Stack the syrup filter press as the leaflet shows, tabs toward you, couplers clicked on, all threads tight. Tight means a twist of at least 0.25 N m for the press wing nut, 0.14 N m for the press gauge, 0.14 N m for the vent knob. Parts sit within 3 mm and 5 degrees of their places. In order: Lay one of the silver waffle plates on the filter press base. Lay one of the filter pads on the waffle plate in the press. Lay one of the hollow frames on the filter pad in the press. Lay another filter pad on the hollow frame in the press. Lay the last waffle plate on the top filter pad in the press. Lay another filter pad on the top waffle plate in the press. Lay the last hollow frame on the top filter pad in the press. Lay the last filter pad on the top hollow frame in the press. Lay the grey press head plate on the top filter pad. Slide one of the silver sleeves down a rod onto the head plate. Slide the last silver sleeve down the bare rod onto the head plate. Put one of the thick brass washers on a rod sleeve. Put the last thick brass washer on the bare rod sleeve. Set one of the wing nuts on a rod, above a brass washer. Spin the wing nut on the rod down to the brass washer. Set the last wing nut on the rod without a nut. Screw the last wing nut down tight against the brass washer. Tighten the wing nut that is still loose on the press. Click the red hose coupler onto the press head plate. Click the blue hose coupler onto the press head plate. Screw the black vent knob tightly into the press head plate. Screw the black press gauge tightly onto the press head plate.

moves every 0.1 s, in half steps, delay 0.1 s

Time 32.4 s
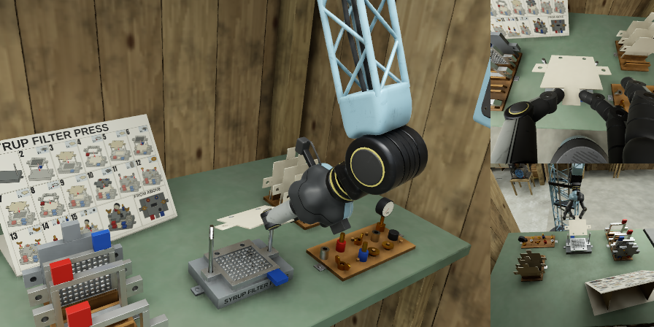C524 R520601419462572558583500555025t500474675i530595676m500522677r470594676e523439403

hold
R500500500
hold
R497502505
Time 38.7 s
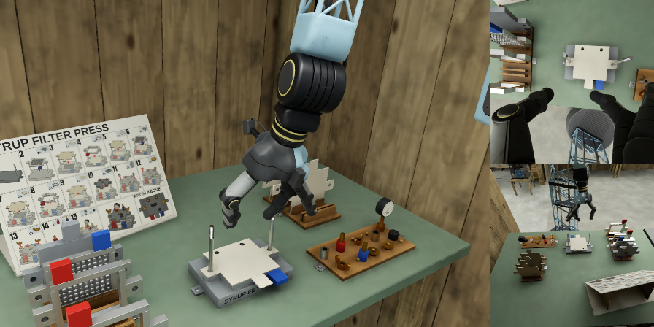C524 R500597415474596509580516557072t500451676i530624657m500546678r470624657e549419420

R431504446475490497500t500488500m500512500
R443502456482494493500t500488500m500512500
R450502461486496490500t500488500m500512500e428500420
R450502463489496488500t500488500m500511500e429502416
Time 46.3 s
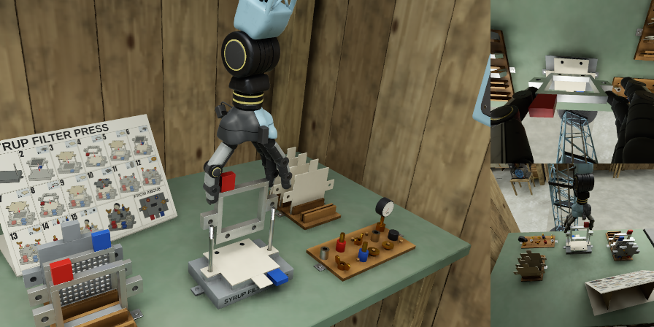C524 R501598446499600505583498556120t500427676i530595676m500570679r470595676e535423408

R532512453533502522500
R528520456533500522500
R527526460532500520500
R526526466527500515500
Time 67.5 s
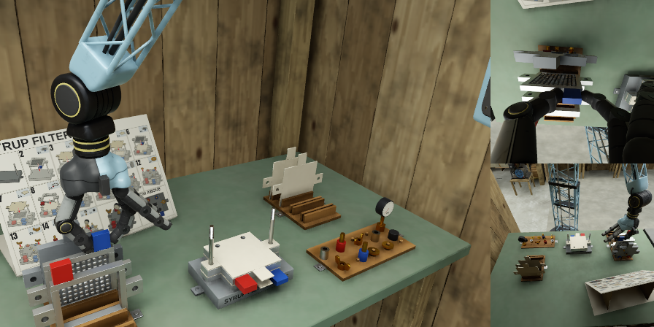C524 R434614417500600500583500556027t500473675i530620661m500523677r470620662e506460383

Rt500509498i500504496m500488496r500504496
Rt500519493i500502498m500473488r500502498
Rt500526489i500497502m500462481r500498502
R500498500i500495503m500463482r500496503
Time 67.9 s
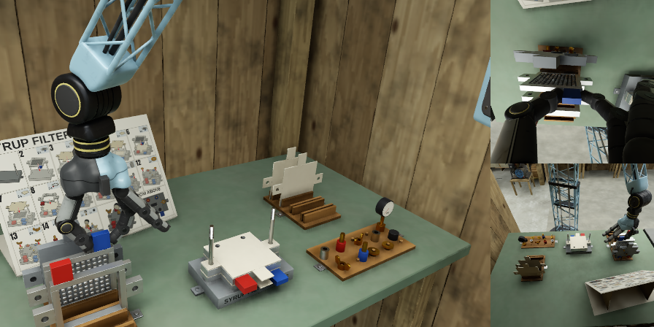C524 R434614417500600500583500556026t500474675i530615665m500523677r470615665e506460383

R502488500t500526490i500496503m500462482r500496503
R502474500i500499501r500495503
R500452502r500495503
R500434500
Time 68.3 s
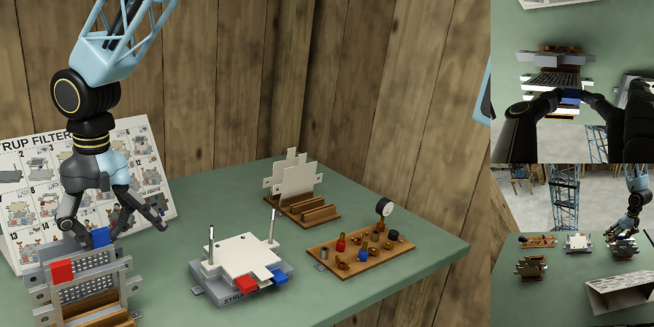C524 R434611417500600500583499556025t500473675i530608670m500522677r470610669e506458382

R500408500t500527489i500499500m500463482r500494503
R502392500r500494504e522420500
R504380501r500493504
R509380504i500495503
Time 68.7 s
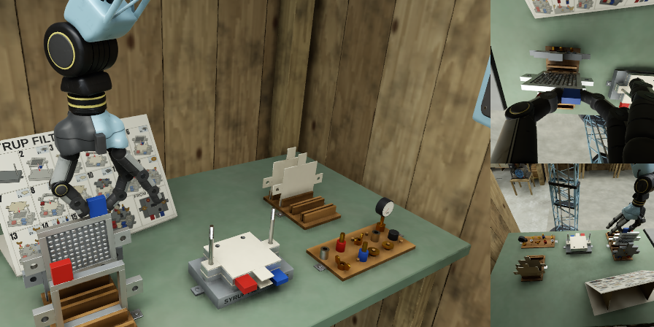C524 R434592417500600501583500556025t500473676i530607671m500522677r470603673e509444381

R527390511i500493504r500498501
R549408521r500499500
R578438534
R598466542i500497501r500498501
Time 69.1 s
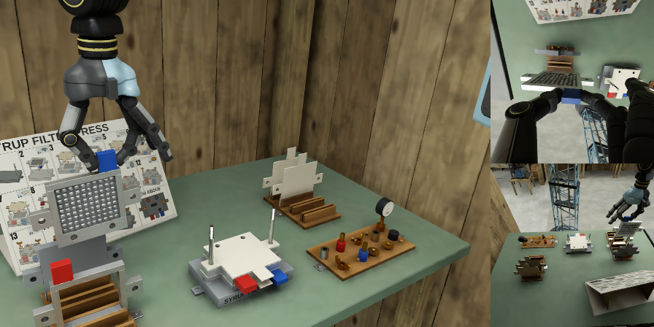C524 R441571420500600501583500556025t500473676i530601674m500522677r470599675e517425380

R609488546r500497501
R609496546i500497501
R611500546i500497501m500464482
R611502546i500497501r500498501e552466547
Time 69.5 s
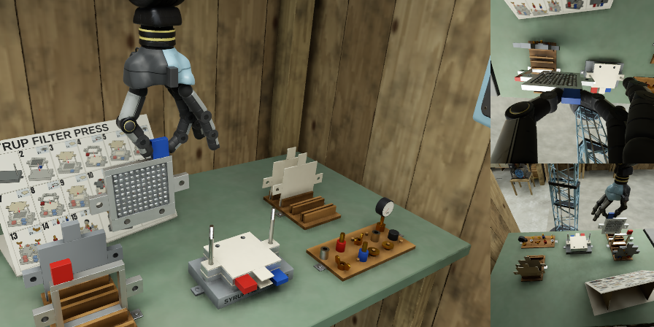C524 R464569430500600501583500556025t500473676i530597675m500522677r470596676e527413386

R611502548
R609500546
R611502546
R608502544
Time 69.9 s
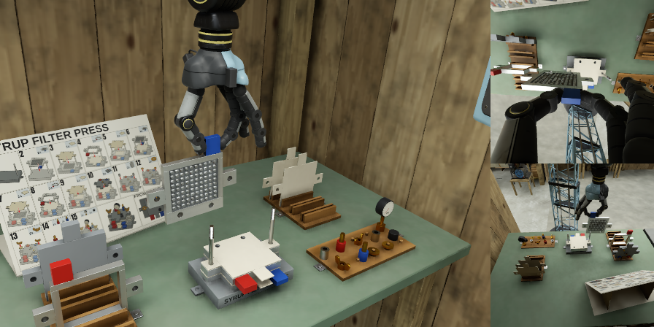C524 R490570441500600501583500556025t500473676i530595676m500522677r470595677e541405398

R600500542
R589500538
R567498528
R544498516
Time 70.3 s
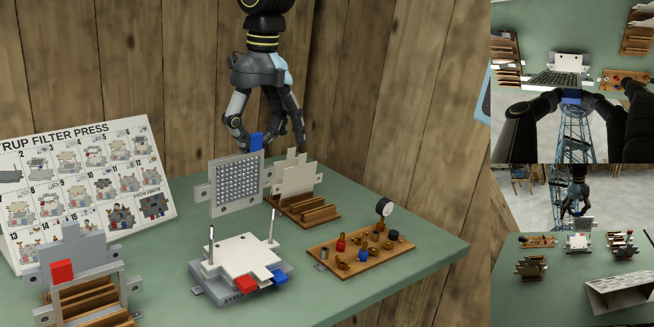C524 R509571449500600500583500556025t500473676i530595676m500522676r470595677e550402405

R520498506
hold
hold
hold
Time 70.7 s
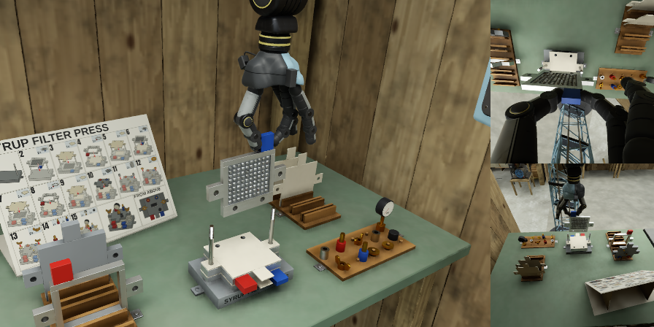C524 R511571450500600500583500556025t500473676i530595676m500522677r470594677e551402406

R497512507498502502500
R494530513497502505500
R490554520495500507500
R486568521495500507500e504560562
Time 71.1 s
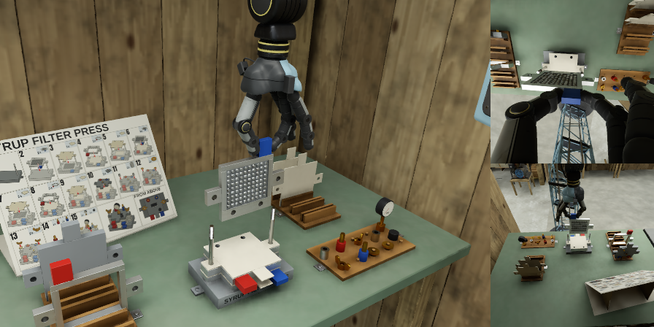C524 R510576452499600499583501555025t500473676i530595676m500522676r470594677e551405408

R496568509
R505556495499500504500
R517532474499498504500
R527514460
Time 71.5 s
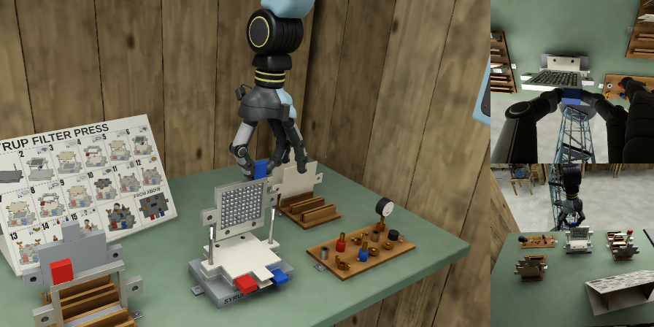C524 R509590453497600497583504555025t500473676i530595676m500522677r470594677e549416418

R530508455500498502500
R531514451500496500500
R528522454500496498500
R527528458500496498500
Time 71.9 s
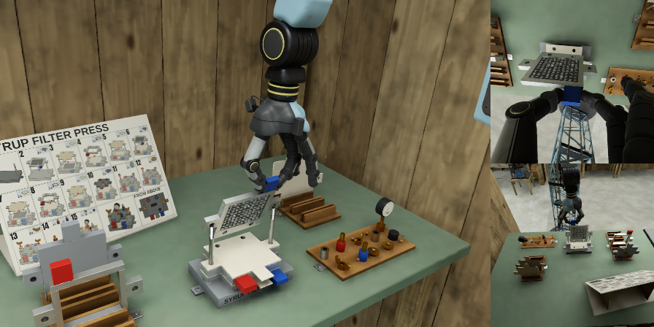C524 R516593443496600498582504557025t500474675i530595676m500522677r470594677e549415417

R522530465
R521530471500498498500
R516528477
R514526479502498498500
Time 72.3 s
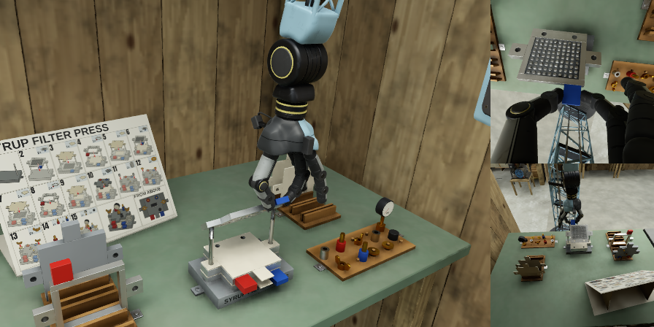C524 R520600437497600498581503559024t500475675i530595676m500522677r470594677e546418417

R511520484
R510516486500500498500
R508514488500500498500
R508516488
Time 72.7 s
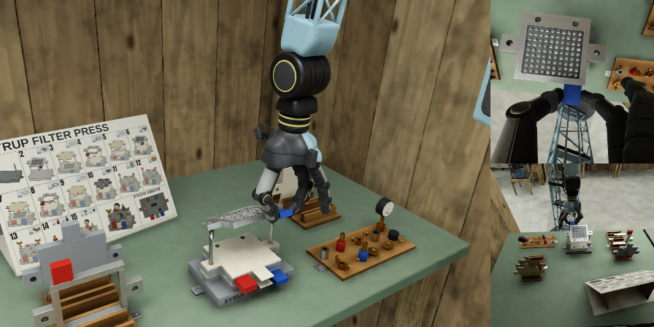C524 R521604434498600499581502559024t500475675i530595676m500522677r470594677e543421416

R506516491500500498500
R505516493501500496500
R503518493
R503520495
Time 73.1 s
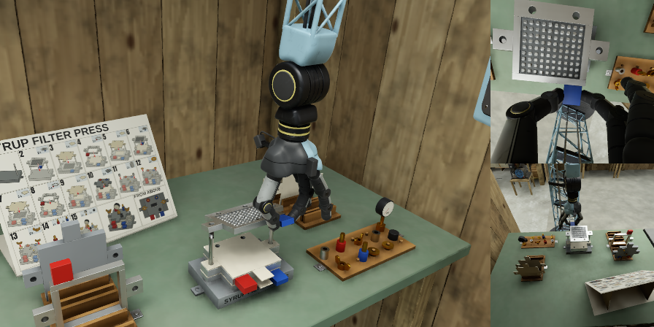C524 R522608433500600501581500559024t500475675i530595676m500522677r470594677e540424415

R502512498500500498500
R502504500
hold
hold
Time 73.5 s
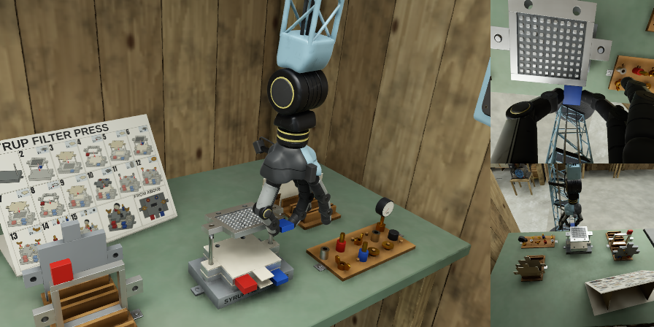C524 R522610433501600501581499559025t500475675i530595676m500523677r470594677e538427414

R502514500
R502532498
R500546498
R500554498
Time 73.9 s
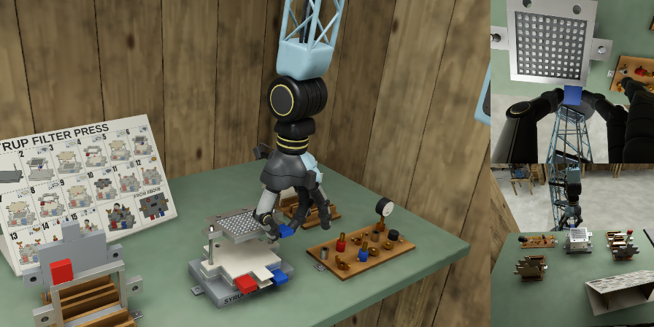C524 R522615433501600501581499559025t500475675i530595676m500523677r470594677e537430415

R500556498
R500554498
R500548498
R500542498
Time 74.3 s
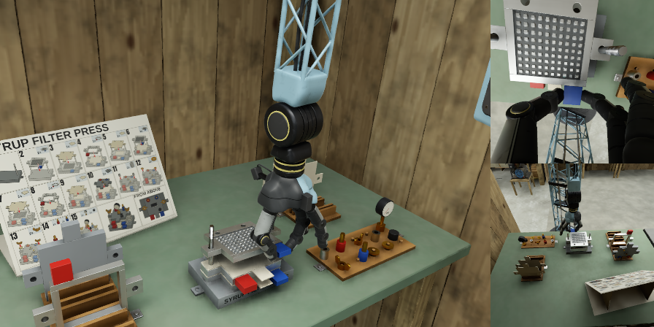C524 R522627432501600501581499559025t500475675i530595676m500523677r470594677e533441418

R502532498
R502522498
R500510500
hold
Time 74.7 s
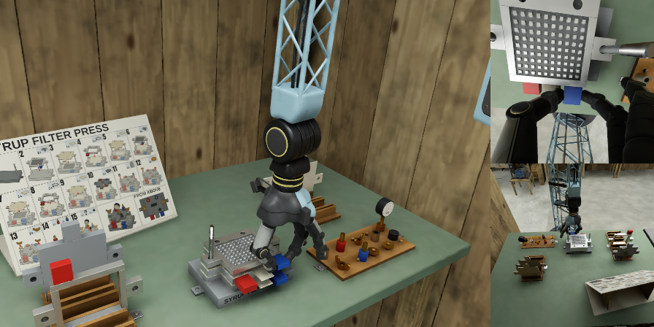C524 R522633432501600501581499559025t500475675i530595676m500523677r470594677e532448420

hold
hold
R500506500t500513495m500479493
Rt500499500m500499500
R500506500500500498500m500499500
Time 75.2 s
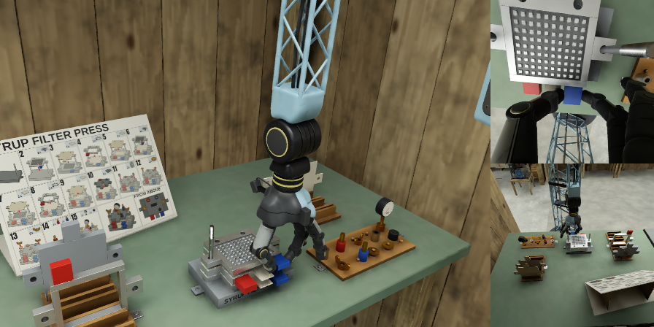C524 R522633432501600501581499559026t500475675i530595676m500524677r470594677e532448420

R500506500t500499500m500500499
Rt500498500m500499499
R502502500m500499499
R502488500t500493501i500502499m500502499r500502499
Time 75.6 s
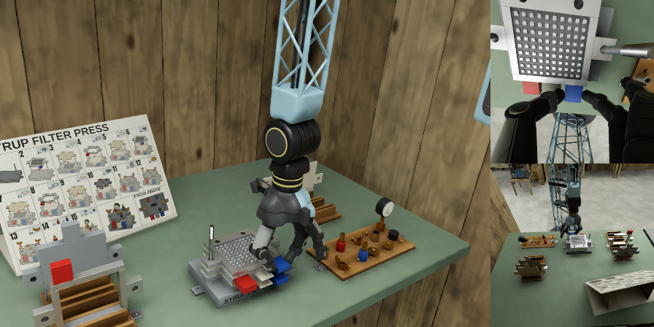C524 R522633432501600500581499559030t500474674i530595676m500527678r470594677e532448420

R500470500t500488502i500515492m500507500r500516491
R500438500t500490501i500517491r500522487
R502412502t500495501i500516490r500522486
R501394506t500499500i500515489r500514490
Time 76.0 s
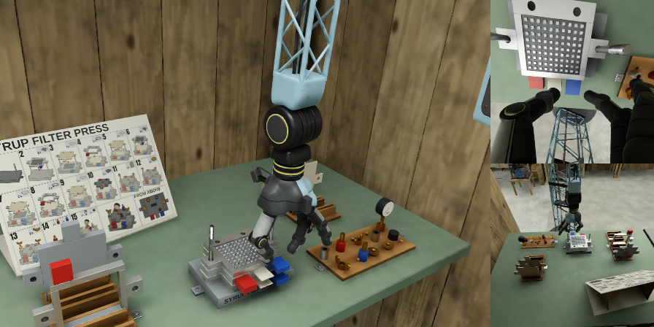C524 R522624432501600501581498559045t500464676i530609669m500533677r470612667e533442418

R503390514i500513490r500509493
R510406539498500498500m500500501e551422498
R517432568495500497500i500505496r500503497
R523464597493502495500
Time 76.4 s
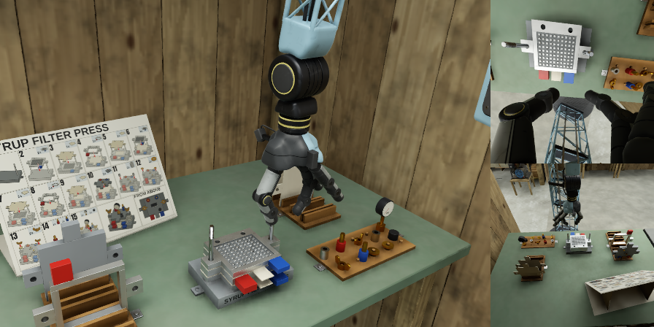C524 R523603437502600501581498559046t500464676i530623658m500534678r470624658e540422414

R524486614491502494500r500501499
R525498617491502496500r500504496
R525502619491502496500
R527502619491502496500r500504496e546544560
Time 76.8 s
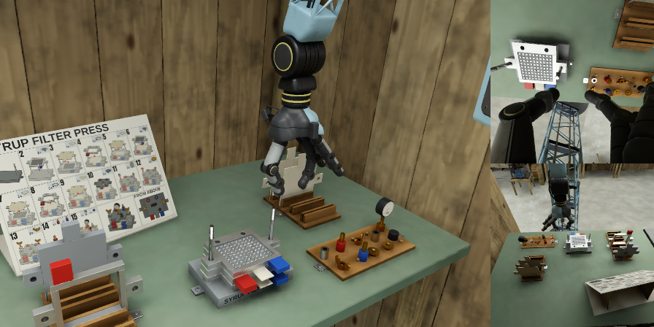C524 R529600464506600493582499558046t500464676i530624657m500534678r470622660e553426428

R527502619493502495500r500504496e544548557
R525502617493502495500
R525502617493502497500
R527502617493502497500
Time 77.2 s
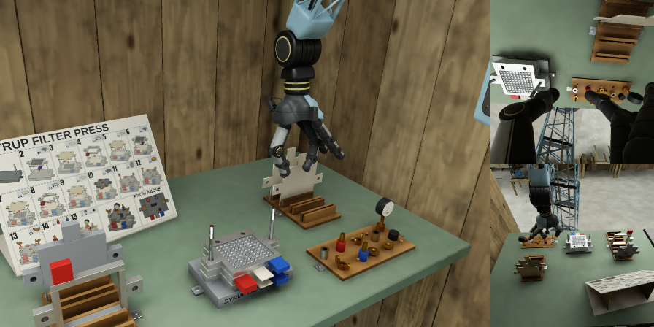C524 R534600486509599488582500557046t500464676i530624657m500533678r470622660e560434437

R527502617495500495500
R524502614495500495500
R523502608495502497500
R521502598495502497500
